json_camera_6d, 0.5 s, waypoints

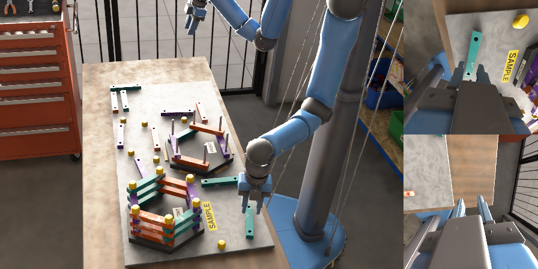R -50 -442 2016, -30 67 67, -33 -74 59, 32. L 149 222 1458, -4 78 62, -100 -6 1, 32. Base. Camera 2020, 4 -78 -62
{"right": {"position": [-0.050, -0.442, 2.016], "rotation": [-0.895, 0.041, -0.443, -0.326, -0.738, 0.591], "gripper": 0.032}, "left": {"position": [0.149, 0.222, 1.458], "rotation": [-0.047, 0.617, -0.785, -0.998, -0.065, 0.009], "gripper": 0.032}, "base": [0.000, 0.000, 0.000]}

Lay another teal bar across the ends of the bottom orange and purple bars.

{"right": {"position": [-0.051, -0.441, 2.016], "rotation": [-0.896, 0.042, -0.443, -0.326, -0.738, 0.590], "gripper": 0.032}, "left": {"position": [0.146, 0.255, 1.484], "rotation": [-0.047, 0.617, -0.785, -0.998, -0.064, 0.009], "gripper": 0.032}, "base": [0.000, 0.000, 0.000]}
